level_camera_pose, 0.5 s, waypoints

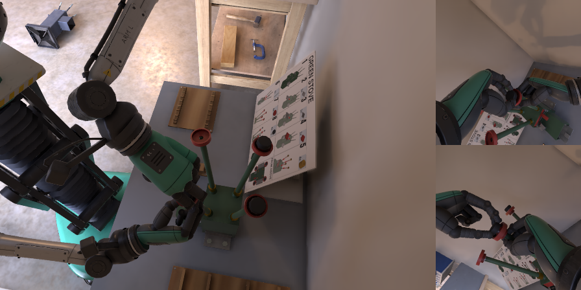R -40 537 194, 46 -18 87, 87 -9 -48, 0, tips 17 47 122, 25 53 125, 5 44 122, -10 43 56, -22 42 51. L -56 484 176, 20 98 8, -77 11 63, 18, tips 17 -33 123, 23 -68 125, 2 -65 125, -10 -42 56, -22 -41 52. Base. Camera 883, 2 87 49, 100 -2 0
R490634299546482587587491452000t500500500i500500500m500500500r500500500l500500500 L486621294520598508423511563018t500500500i500500500m500500500r500500500l500500500 B500500500

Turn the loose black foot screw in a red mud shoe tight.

R490635297548482586587492450000t505533479i493479489m499487491l501499501 L486621294520598508423511563023t500503500i498497500m500498500r501501501l500501500
